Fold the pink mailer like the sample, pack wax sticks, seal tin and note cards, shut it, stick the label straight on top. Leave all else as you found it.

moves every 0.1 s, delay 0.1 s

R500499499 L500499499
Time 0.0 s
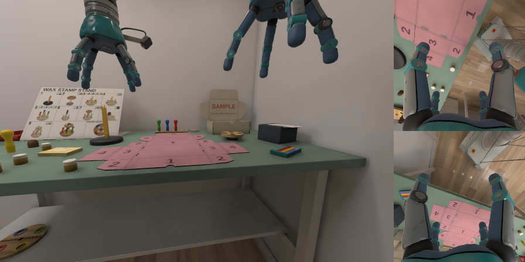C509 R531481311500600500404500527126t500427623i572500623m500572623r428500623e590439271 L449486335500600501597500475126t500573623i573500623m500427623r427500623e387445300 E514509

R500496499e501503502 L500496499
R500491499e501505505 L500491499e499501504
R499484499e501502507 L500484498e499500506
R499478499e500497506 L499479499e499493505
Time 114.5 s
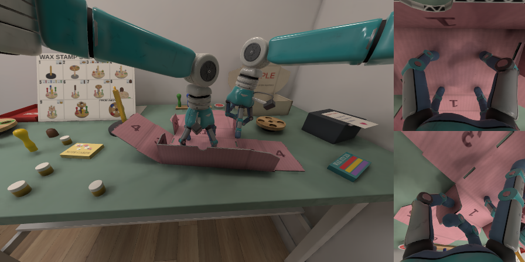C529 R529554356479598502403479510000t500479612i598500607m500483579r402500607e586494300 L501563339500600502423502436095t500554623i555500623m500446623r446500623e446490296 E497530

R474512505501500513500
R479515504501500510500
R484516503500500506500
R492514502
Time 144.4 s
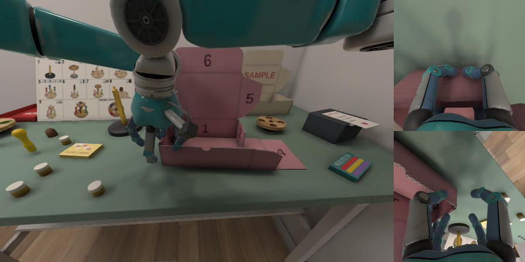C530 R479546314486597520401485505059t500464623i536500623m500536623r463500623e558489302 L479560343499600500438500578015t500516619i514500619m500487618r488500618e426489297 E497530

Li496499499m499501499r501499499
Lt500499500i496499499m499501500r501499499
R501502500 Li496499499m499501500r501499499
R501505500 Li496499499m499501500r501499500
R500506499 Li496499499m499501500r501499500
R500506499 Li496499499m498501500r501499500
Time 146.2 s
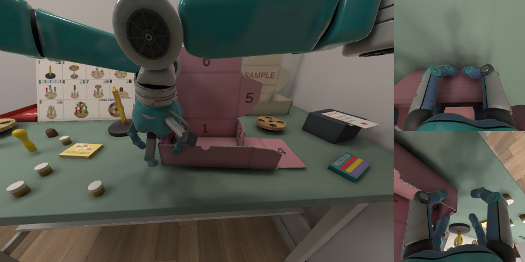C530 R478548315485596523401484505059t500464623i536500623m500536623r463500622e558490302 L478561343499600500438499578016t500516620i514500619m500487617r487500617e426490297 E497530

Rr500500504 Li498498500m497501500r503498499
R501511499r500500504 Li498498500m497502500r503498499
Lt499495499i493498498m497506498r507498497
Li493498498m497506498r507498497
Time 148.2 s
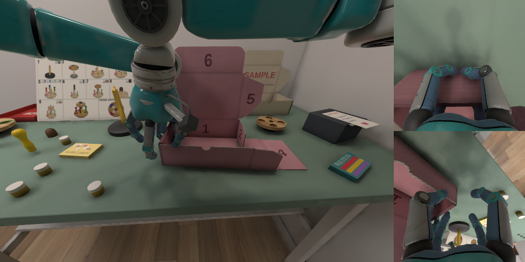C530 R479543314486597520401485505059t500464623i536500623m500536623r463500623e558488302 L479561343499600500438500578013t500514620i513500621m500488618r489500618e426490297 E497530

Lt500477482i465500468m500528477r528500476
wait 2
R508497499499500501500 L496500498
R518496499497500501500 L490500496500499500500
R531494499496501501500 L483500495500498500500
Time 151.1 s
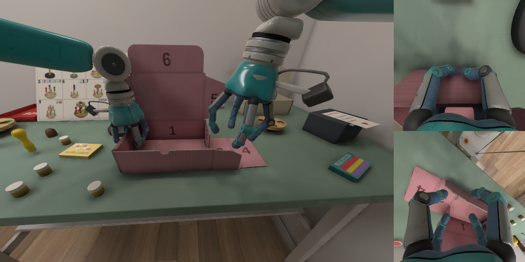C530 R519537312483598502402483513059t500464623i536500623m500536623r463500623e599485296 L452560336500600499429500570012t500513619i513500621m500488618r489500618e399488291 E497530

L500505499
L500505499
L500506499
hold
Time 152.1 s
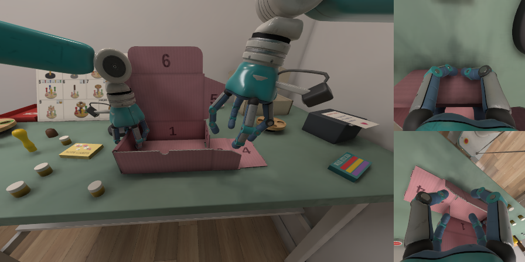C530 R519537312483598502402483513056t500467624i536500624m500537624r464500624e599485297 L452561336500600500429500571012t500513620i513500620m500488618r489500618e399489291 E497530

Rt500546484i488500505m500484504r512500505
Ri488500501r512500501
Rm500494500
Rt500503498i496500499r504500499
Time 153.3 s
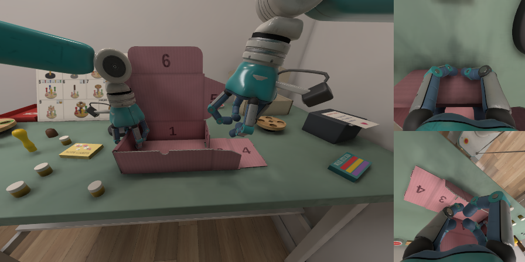C530 R519537312483598502402483513002t500502622i517500594m500518594r482500592e599485297 L452561336500600500429500571012t500513620i513500620m500488618r489500618e399489291 E497530

R501501499500498501500r499500499
R503503495500494502500m500500499
R505509491500491502500
R505518488500490502500
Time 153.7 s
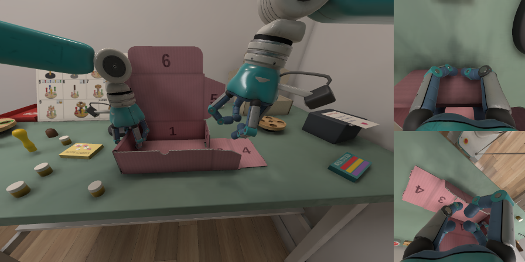C530 R519538312482598502402482511005t500500623i519500591m500519591r481500591e600486296 L452561336500600500429500571012t500513620i513500620m500488618r489500618e399489291 E497530

R504525489500491502500
R503526494500495501500
R501520498
R500510499
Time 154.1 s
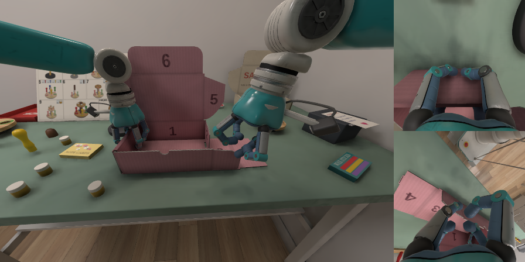C530 R521546307479598499402479497005t500500623i519500591m500519591r481500591e603492293 L452561336500600500429500571012t500513620i513500620m500488618r489500618e399489291 E497530

hold
hold
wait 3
R500499502
hold
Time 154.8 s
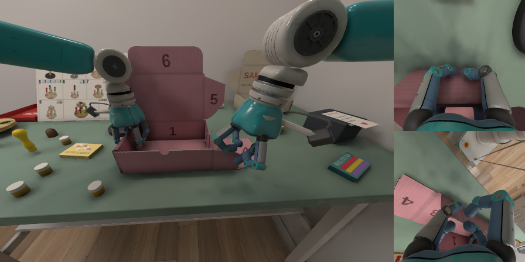C530 R521550307479598499402479497005t500500623i519500591m500519591r481500591e603494293 L452561336500600500429500571012t500513620i513500620m500488618r489500618e399489291 E497530

R499499501
hold
hold
R501499509
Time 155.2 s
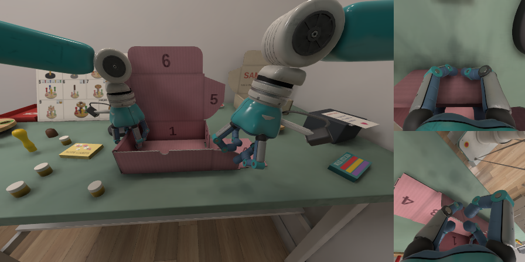C530 R521550307479598499402479497005t500500623i519500591m500519591r481500591e603494293 L452561336500600500429500571012t500513620i513500620m500488618r489500618e399489291 E497530

R501499518
R499499524
R496499526
R490498526
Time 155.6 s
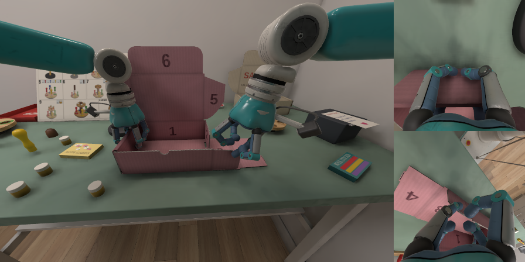C530 R521550313479598499402479497005t500500623i519500591m500519591r481500591e601493294 L452561336500600500429500571012t500513620i513500620m500488618r489500618e399489291 E497530

R484498523
R478498518 L499506499
R474498512
R472499503
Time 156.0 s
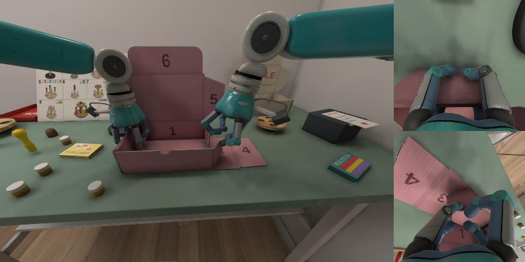C530 R515550323479598499402479497006t500500624i519500591m500519591r481500591e593493297 L452561336500600500429500570012t500513620i513500620m500488618r489500618e399489291 E497530

R472499496t500501499
R475500488
R480500483
R486500483t500502499
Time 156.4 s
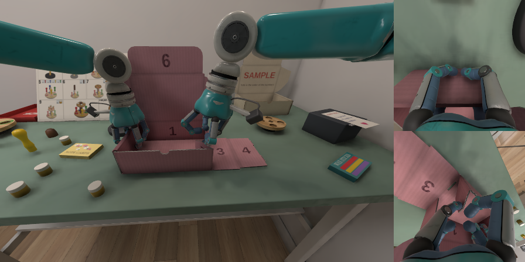C530 R503550322479598499402479497007t500499624i519500591m500519591r481500591e583494300 L452561336500600500429501571012t500513619i513500620m500488618r489500618e399489291 E497530

R492500487
R496500490t500502499
R498500492
hold
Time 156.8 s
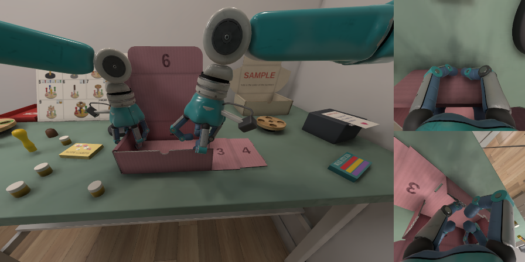C530 R499550317479598500402479497006t500500623i519500591m500519591r481500591e580495300 L452561336500600500429500571012t500513619i513500620m500488618r489500618e399489291 E497530

R501499501
R507498513e504494501
R515498523
R524498523
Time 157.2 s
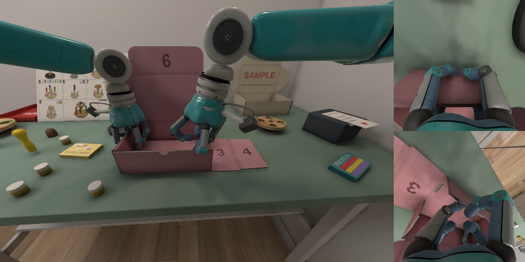C530 R500550318479598499402479497005t500501623i519500591m500519591r481500591e581494300 L452561336500600500430500571012t500513619i513500620m500488618r488500618e399488291 E497530

R529499515
R529499507t500499500
R524499500
R514499498t500499501
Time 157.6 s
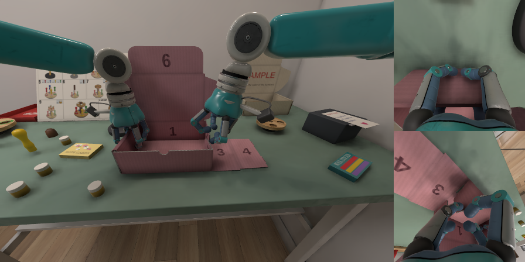C530 R512550324479598499402479497005t500501623i519500591m500519591r481500591e590493298 L452561336500600500430500571012t500513619i513500620m500488618r488500618e399488291 E497530

hold
hold
hold
hold
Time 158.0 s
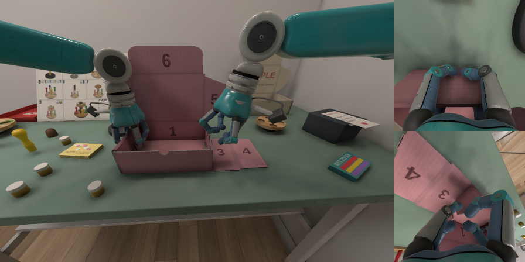C530 R515550324479598499402479497006t500500623i519500591m500519591r481500591e593492297 L452561336500600500430500571012t500513619i513500620m500488618r488500618e399488291 E497530

hold
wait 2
R505495497500503500500 L499505499500499500500
R510489494500507500500 L498505498500499498500
R515482489500512501500 L498505498500499496500
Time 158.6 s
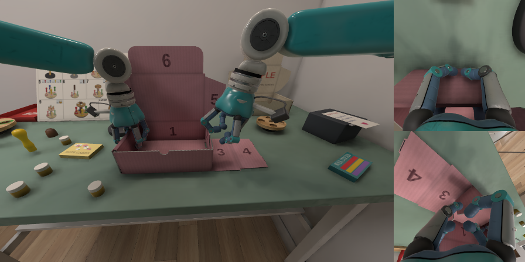C530 R517548323479598500402479500006t500500624i519500591m500519591r481500591e594492297 L452561336501600500430501571012t500513619i513500620m500488618r488500618e399488291 E497530

R519478486500516502500 L497505498501499494500
R523481486500518502500 L496505498501500493500
R525485488500518502500 L496505498500500493500
R526491491501517502500 L496505498500499494500
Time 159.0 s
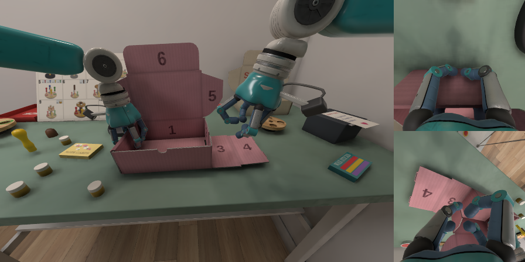C530 R525541317477597506406476523006t500500624i519500591m500519591r481500591e605488293 L452561336510599500430507571012t500513619i513500620m500487618r489500618e395490289 E497530

R528496493501517502500 L497505498500499496500
R529499493501517502500
R529500494501518502500
R529500494501518502500
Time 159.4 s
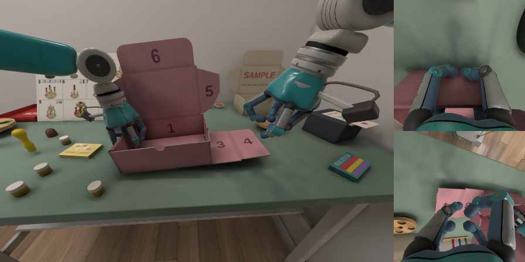C530 R538539314476596514416472546006t500500624i519500591m500519591r481500591e617487285 L452561336515599500430511571012t500513619i513500620m500488618r489500618e392491288 E497530

R528499494500516502500
R523499495500513501500e519491482
R516499496500510501500
hold
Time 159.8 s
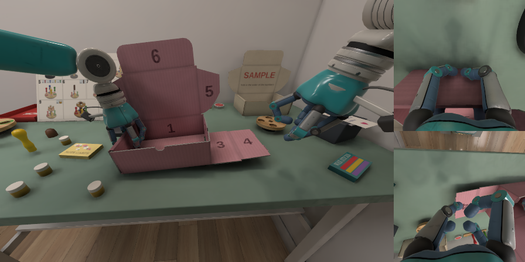C530 R548539312477595520428470563006t500500624i519500591m500519591r481500591e627484276 L451561336515599500430511571012t500513619i513500620m500488618r489500618e392491288 E497530

R502499500
hold
hold
R498509500
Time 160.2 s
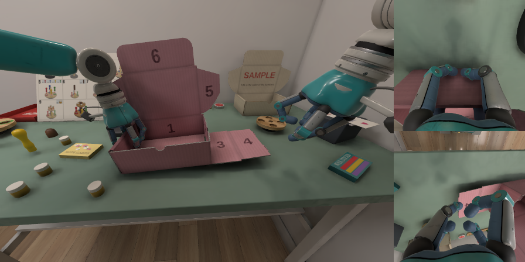C530 R550539312478595521431470566006t500500624i519500591m500519591r481500591e629483274 L452561336515599500430511571012t500513619i513500620m500488618r489500618e392491288 E497530

R497519501501501500500
R497527502
R497530502
R497532502
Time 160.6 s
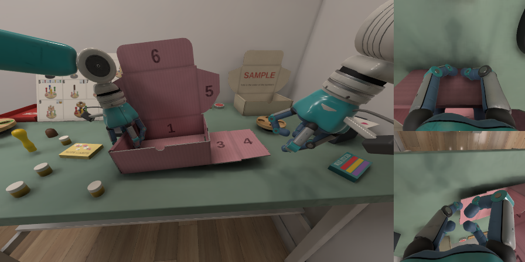C530 R549549312478595522431469566006t500500624i519500591m500519591r481500591e628488274 L452561336515599500430511571012t500513619i513500620m500488618r489500618e392491288 E497530

R496530503
R492521506
R489511509
R488504511
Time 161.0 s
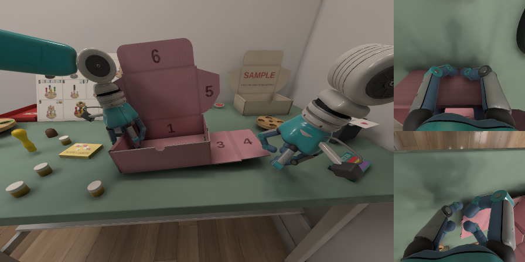C530 R547560315478595521431469566006t500500624i519500591m500519591r481500591e625496275 L451561336515599500430511571012t500513619i513500620m500488618r489500618e392491288 E497530

R487500512
R488499511
R490499508
R494499504
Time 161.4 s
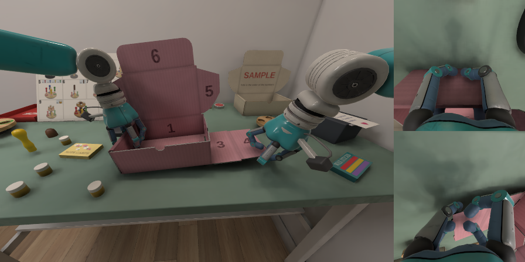C530 R542561319478595521431469566006t500500624i519500591m500519591r481500591e619499279 L452561336515599500430511571012t500513619i513500620m500488618r489500618e392491288 E497530

R498498502
R499498501t500501499
hold
Rt500502499
R499497500 L499505499500500502500
R499495500t500502499 L500505499500500504500
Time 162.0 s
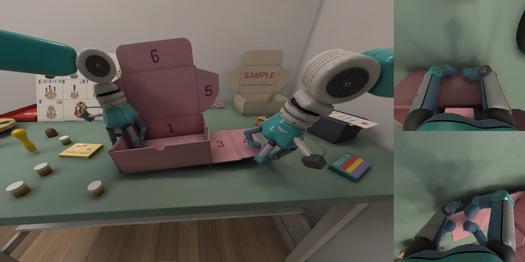C530 R541561320478595522431469566006t500499623i519500591m500519591r481500591e618499280 L451561336515599500430511571012t500513619i513500620m500488618r489500618e392491288 E497530

R499493500r500500501 L501506499500501507500
R499492500 L502507499500501509500
R499491499 L502507498500500508500
R500492499 L501508498500500506500
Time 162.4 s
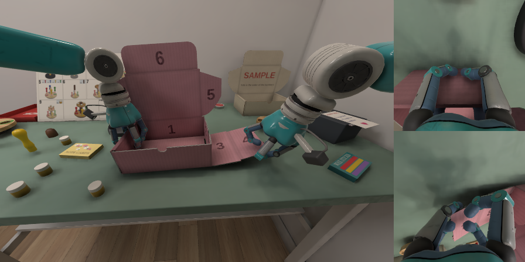C530 R541558320478595522431469566006t500500623i519500591m500519591r481500591e618498281 L452561336506600500430504571012t500513619i513500620m500487618r489500618e396489290 E497530

R500493500
R500494500
Rr500500499
hold
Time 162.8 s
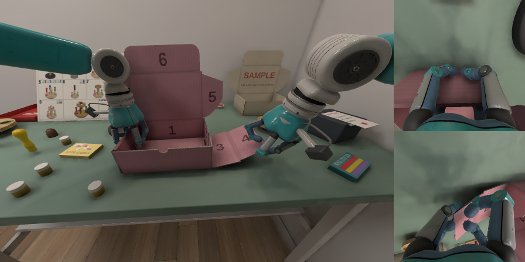C530 R541556320478595522431469566005t500500623i519500591m500519591r481500591e619497281 L452561336502600500429501571012t500513619i513500620m500488618r489500618e398489291 E497530

hold
R500499501
L500510498
hold
L500511498
L500512498499501501500
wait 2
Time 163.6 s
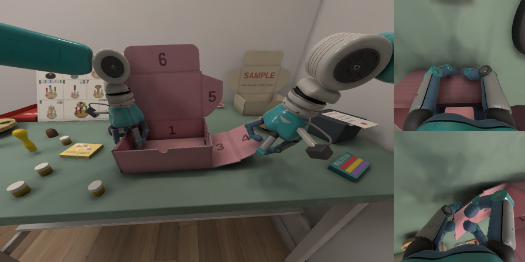C530 R541556320478595522431469566005t500500623i519500591m500519591r481500591e618497281 L452561337501600500429501571012t500513619i513500620m500488618r489500618e398489291 E497530

hold
R500495502498495499500
R499490503497490497500
R497486504496486495500t500501500
R495484504496484495500
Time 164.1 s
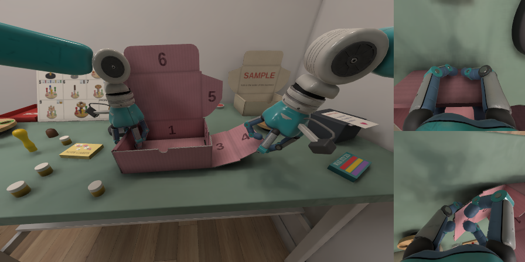C530 R540554321478596518426472561005t500500623i519500591m500519591r481500591e618495283 L452561337501600500429501571012t500513619i513500620m500488618r489500618e398489291 E497530

R492482503496483495500
R489481501497482494500
R486481501498482494500
R484482501498483494500t500501499
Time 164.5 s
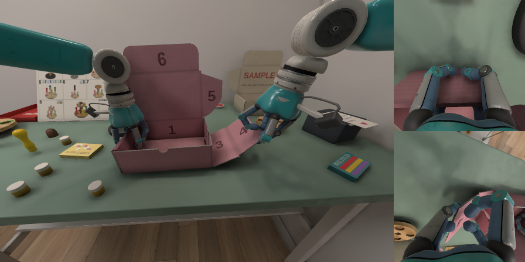C530 R538547321482598509413480545005t500500624i519500591m500519591r481500591e612489288 L452561337501600500429501571012t500513619i513500620m500488617r489500618e398489291 E497530

R482483501498483495500
R480483501499483495500
R477484501499482496500
R475485500499483497500t500502499
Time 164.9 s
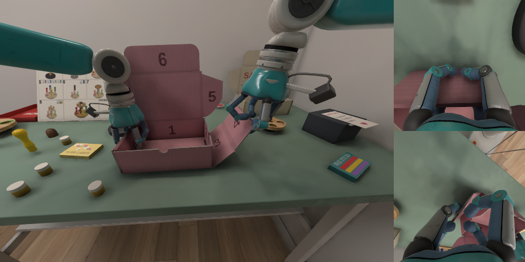C530 R530539321490599502402490517006t500499624i519500591m500519591r481500591e603485295 L452561337501600500429501571012t500513619i513500620m500488618r489500618e398489291 E497530

R476488500500488498500
R477491500500494499500e479493508
R477493500500497500500
R478494500
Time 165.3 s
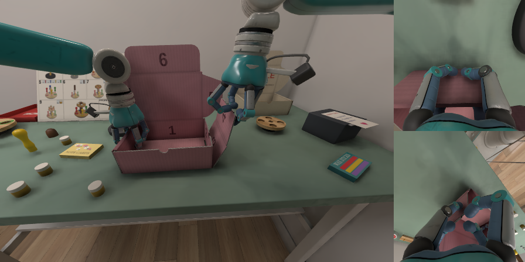C530 R520534321493600499400493499006t500500623i519500591m500519591r481500591e592482300 L452561337501600500429501571012t500513619i513500620m500488618r489500618e398489291 E497530

R483496500
R489497501
R498498501t500502499
R508499501
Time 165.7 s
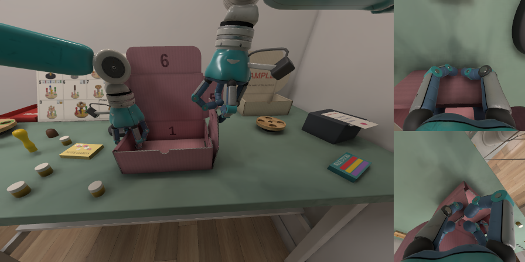C530 R512532321493600499400493498006t500500623i519500591m500519591r481500591e585481302 L452561337501600500430501571012t500513619i513500620m500488618r489500618e398489291 E497530

R520499504
R528497507500500499500
R531491512500500497500t500501499
R529485516500500496500
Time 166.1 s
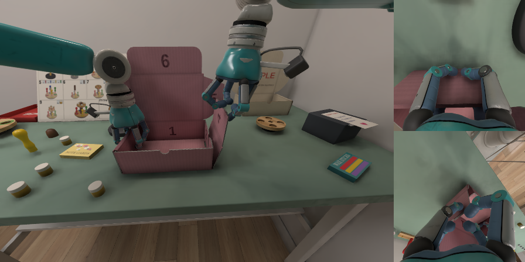C530 R520532322493600499400493498005t500501623i519500591m500519591r481500591e592480300 L452561337501600500430500571012t500513619i513500620m500488618r489500618e398489291 E497530

R522480517500500496500
R516479514500500496500t500499501
R509486509
hold
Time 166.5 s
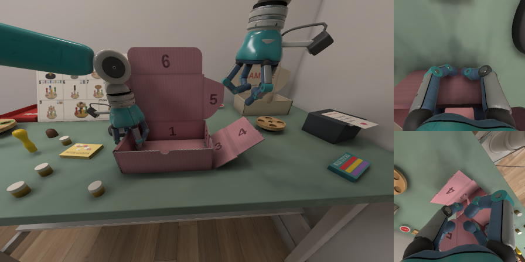C530 R530524328499600499400499498004t500501622i519500591m500519591r481500591e596475299 L452561337501600500430500571012t500513619i513500620m500488618r489500618e399489291 E497530

Rt500499500
hold
hold
hold
R499500501
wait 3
Rt500496502i501500503m500501503r499500504
Rt500479507i508500518m500508518r492500518
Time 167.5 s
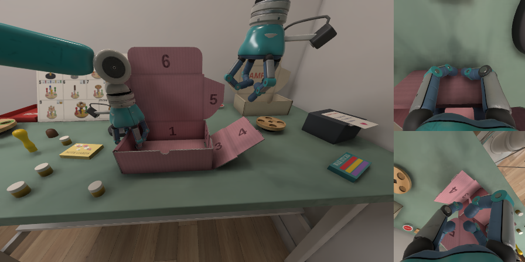C530 R531523329500600500400500498006t500500623i519500591m500519591r481500591e596474299 L452561337501600500430500571012t500513619i513500620m500488618r489500618e399489291 E497530

Rt500454507i528500531m500529531r472500531
Rt500441500i542500528m500543528r458500528
Rt500450494i544500514m500545514r456500514
Rt500469492i529500502
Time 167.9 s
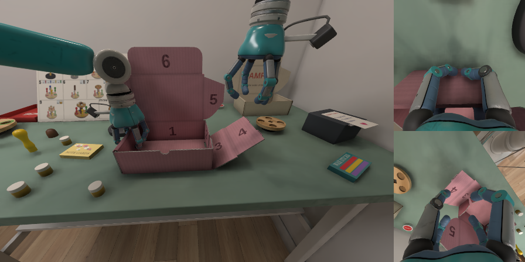C530 R531523329500600499400500498072t500458631i543500621m500543621r457500621e596474299 L452561337501600500430500571012t500513619i513500620m500488618r489500618e399489291 E497530

Ri514500498r486500498
Ri505500499
hold
R501500502500499500500t500511500i491500500m500492500r509500500
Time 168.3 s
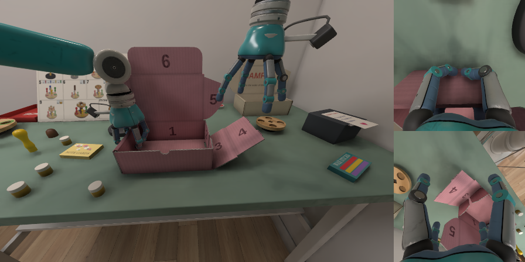C530 R531523329500600499400500498126t500427623i572500623m500572623r429500623e596474299 L452561337501600500430500571012t500513619i513500620m500488618r489500618e399489291 E497530

R504500502500496501500t500513500i488500500m500488500r513500500
R508501502501491503500t500512500i489500500m500489500r512500500
R512501503501487504500t500508500i490500500m500490500r511500500
R515501503501485505500t500506500i489500500m500489500r512500500
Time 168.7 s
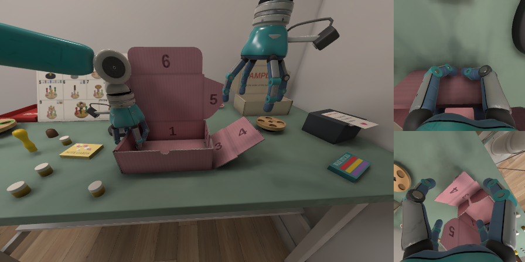C530 R533523329498600500400498491108t500439623i561500624m500561624r440500623e599475298 L452561337501600500430500571012t500513619i513500620m500488618r489500618e399489291 E497530

R515501503501484505500t500505500i489500500m500489500r512500500
R515501503502484505500t500505500i490500500m500490500r512500500
R514501503502484505500t500506500i489500500m500489500r512500500
R514503503501485505500t500508500i489500500m500489500r510500500
